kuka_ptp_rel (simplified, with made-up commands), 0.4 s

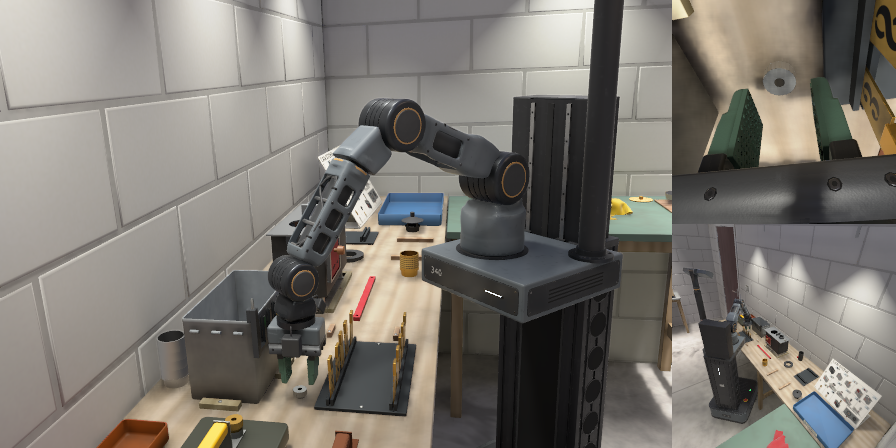R joints -2 58 86 0 37 -45, 572 20 50, 0 0 -100, -74 67 0, 39. Torso joints 585. Base. Camera 1008 897 594, -50 -83 -26, -85 53 -4

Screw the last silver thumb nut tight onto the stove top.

PTP_REL {A1 0.42, A2 3.92, A3 -1.94, A4 0.01, A5 -1.99, A6 -0.43}
